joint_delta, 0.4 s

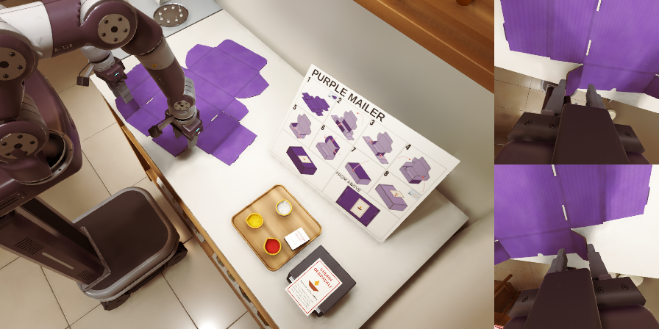R joints 3 25 60 82 28 18 -43, 375 -174 76, -3 15 -99, 22 -96 -15, 41. L joints -15 3 85 82 59 9 -30, 309 93 75, 5 -15 -99, 23 -96 16, 41. Torso joints 805. Base. Camera 167 -734 917, 30 39 -87, 78 -62 -1

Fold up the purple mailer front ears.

R475473535480590551442499 L475483520467614543415499 T496 B500500500
